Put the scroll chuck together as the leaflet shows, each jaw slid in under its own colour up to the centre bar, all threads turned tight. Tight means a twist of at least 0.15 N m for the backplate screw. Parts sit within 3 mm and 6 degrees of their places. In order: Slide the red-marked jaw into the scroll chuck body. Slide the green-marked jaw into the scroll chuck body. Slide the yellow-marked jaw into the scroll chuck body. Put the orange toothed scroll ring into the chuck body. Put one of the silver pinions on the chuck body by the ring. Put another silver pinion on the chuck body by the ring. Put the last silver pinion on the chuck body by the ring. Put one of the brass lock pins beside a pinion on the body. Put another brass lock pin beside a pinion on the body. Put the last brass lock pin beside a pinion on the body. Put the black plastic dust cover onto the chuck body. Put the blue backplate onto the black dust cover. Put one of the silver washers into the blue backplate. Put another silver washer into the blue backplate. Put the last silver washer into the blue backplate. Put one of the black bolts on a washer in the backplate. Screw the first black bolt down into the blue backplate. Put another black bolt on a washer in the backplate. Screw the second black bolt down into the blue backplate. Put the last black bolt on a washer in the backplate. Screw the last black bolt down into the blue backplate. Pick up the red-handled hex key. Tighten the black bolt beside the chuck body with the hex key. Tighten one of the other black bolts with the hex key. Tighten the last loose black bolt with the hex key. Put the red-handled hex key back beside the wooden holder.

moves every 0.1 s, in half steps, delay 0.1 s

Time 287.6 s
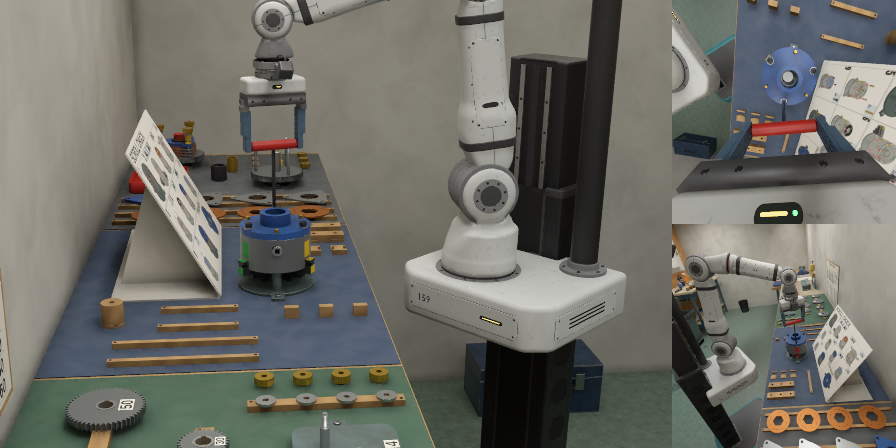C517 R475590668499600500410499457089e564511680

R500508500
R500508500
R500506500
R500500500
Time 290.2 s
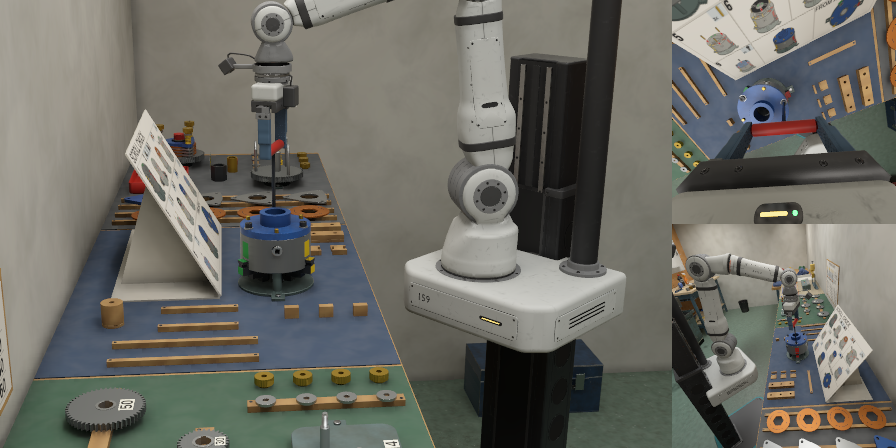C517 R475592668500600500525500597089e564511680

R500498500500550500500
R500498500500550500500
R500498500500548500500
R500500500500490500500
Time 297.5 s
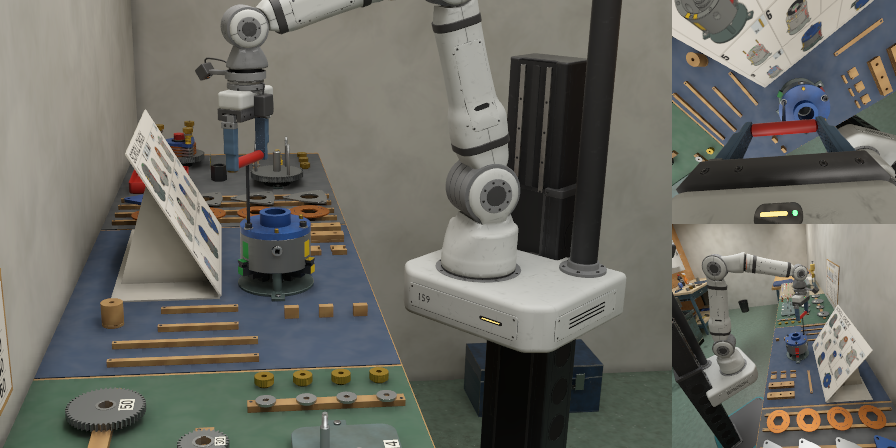C517 R465592646500600500545500589089e551514674

R500500500500496500500
hold
hold
hold
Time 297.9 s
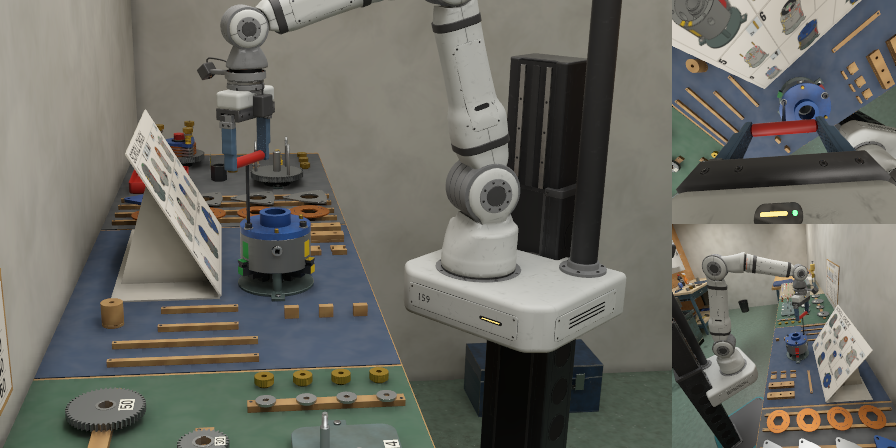C517 R465592646500600500547500588089e551514674

hold
R500490500
R502482500500498500500
R504478500500486500500
R508480501500470500500
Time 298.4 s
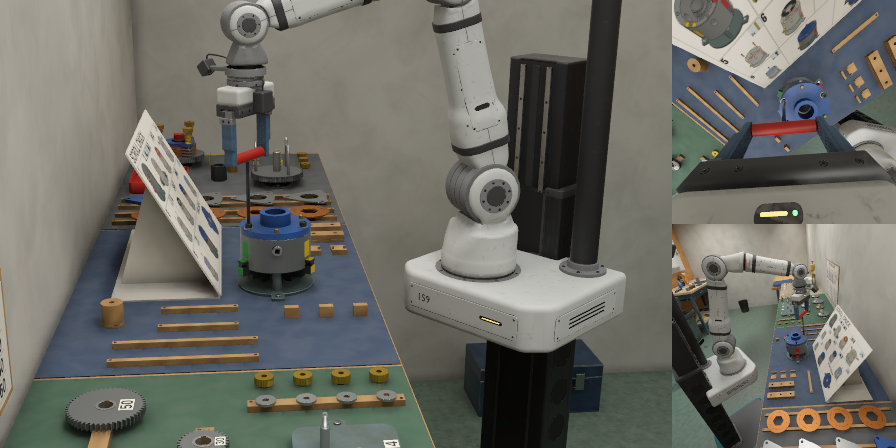C517 R465589646500600500546500589089e551513674

R512478501500448500500
R518474502500428500500
R526472503500412500500
R532474502500402500500
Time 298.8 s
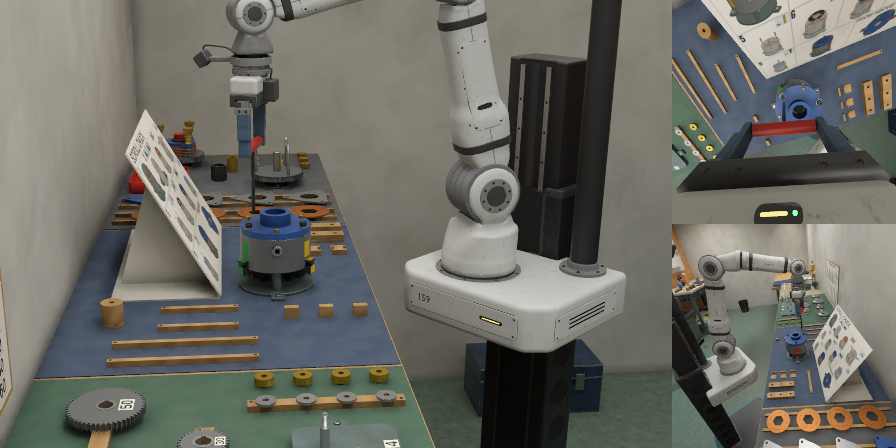C517 R468585646499600500507500600089e554513675

R536478502500396500500
R538484503500394500500
R540496503500394500500
R542506503500394498500
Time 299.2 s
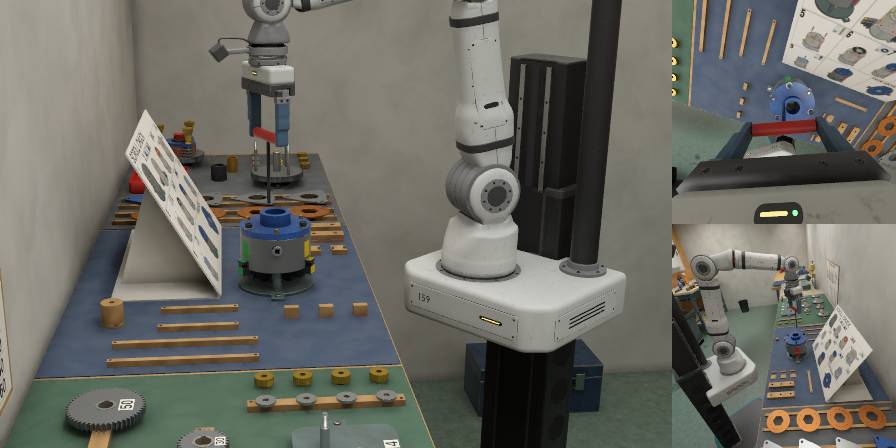C517 R475581646499600500439500579089e561512677

R540514503500396500500
R536516502500398500500
R534518504500408500500
R530518504500420500500
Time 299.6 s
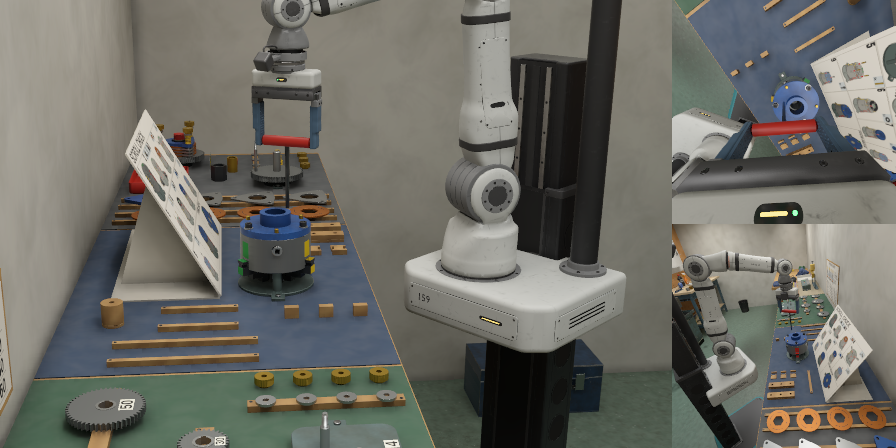C517 R483584647500600500402500519089e568511680

R526518503500436500500
R524516501500452500500
R518512500500468500500
R512508501500480500500
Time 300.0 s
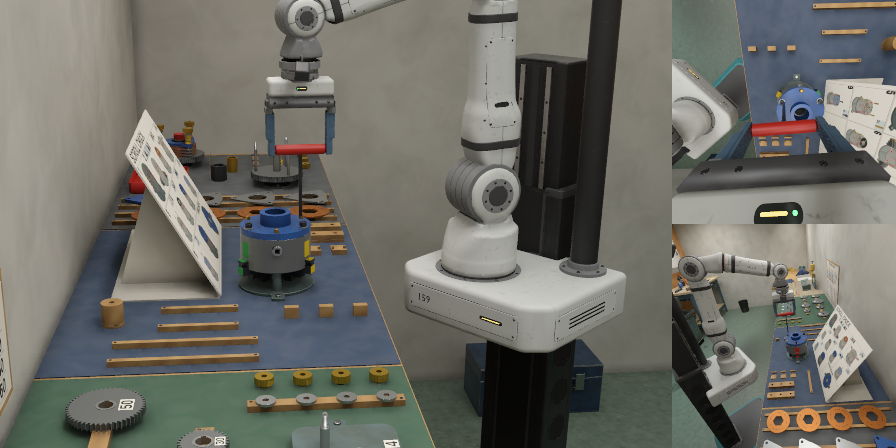C517 R489588647500600500403500476089e573511681

hold
hold
R500500500
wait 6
R500500500500494500500
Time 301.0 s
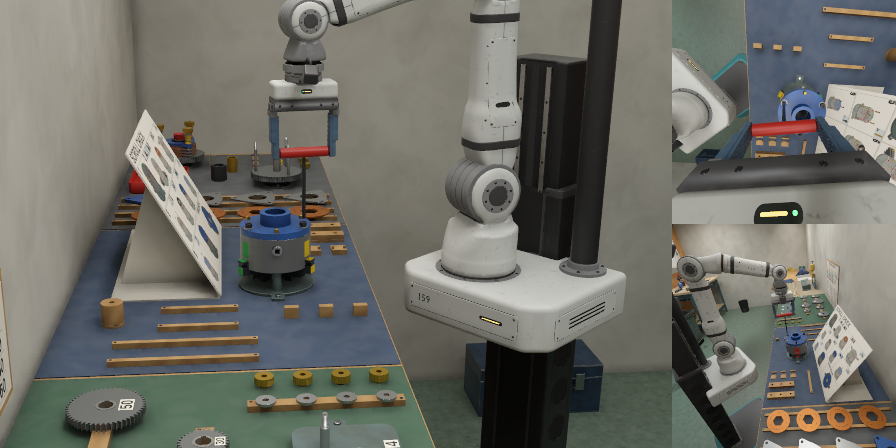C517 R490588648499600500404500472089e574511682

R500500502500486500500
R500502504498474500500
R497504506498464500500
R497506506500462500500
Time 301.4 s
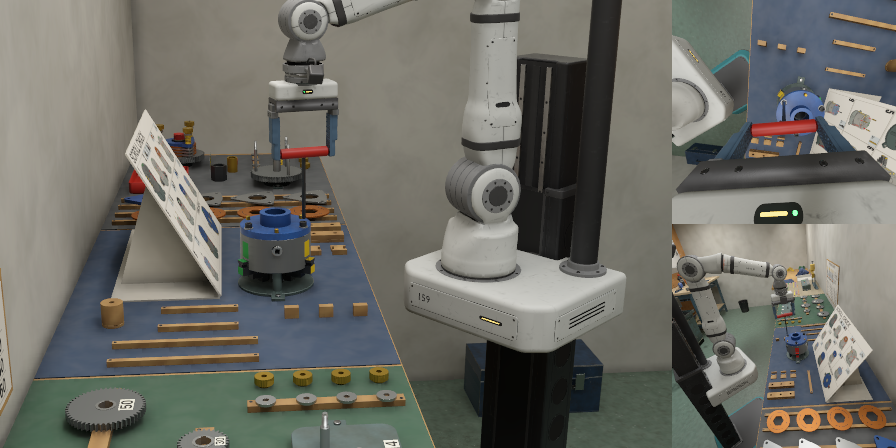C517 R489589648500600499408499460089e574511682

R498506504500470500500
R500508502500482500500
R500508502
R500510500
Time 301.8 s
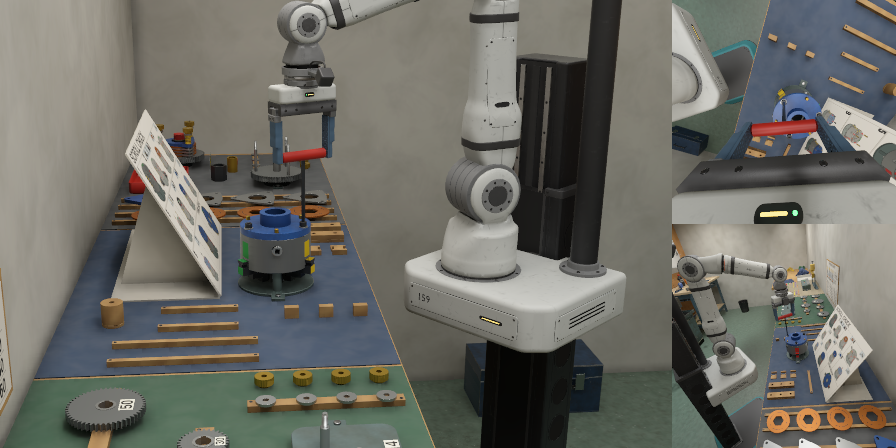C517 R489591649500600499417500444089e573511681

R500508500
R500506500
R500504500
R500500500
hold
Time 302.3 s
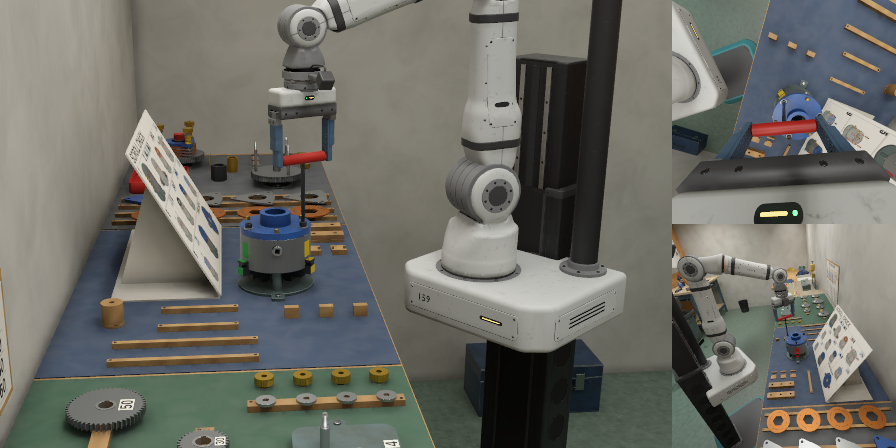C517 R489592649500600499417499444089e573511681

hold
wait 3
R500500500500542500500
R502500500500584500500
R502500500500606500500
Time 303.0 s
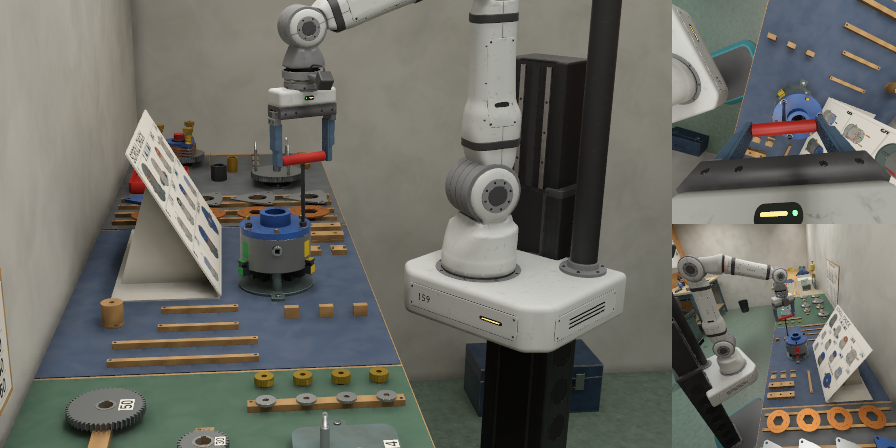C517 R489592649500600499412499452089e573511681

R502500500500606500500
R500500500500608500500
R500500500500608500500
R502500500500608500500
